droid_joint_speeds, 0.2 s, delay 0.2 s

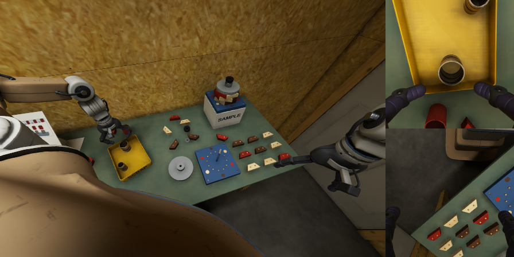R joints 107 28 -99 112 -84 13 83, 356 -201 262, 0 0 -100, 0 100 0, 126, tips 0 -74 146, 0 74 147. L joints 84 88 -111 102 -63 -6 73, 234 546 96, 1 0 -100, -87 49 0, 60, tips 0 38 138, 0 -38 138. Torso joints 646. Base. Head 28 51. Camera 82 38 659, 55 29 -78, 47 -88 0

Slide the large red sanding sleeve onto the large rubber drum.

[0.00, -0.01, 0.00, 0.00, 0.00, 0.00, 0.01, 0.00, 0.000, 0.000, 0.000, 0.000, 0.000, 0.000, 0.19, -0.45, -0.01, -1.05, -0.18, 0.32, -0.55, 0.52, 0.000, 0.000, 0.000, 0.000, 0.000, 0.000, 0.001, 0.000, 0.000, 0.00, 0.00, 0.00]
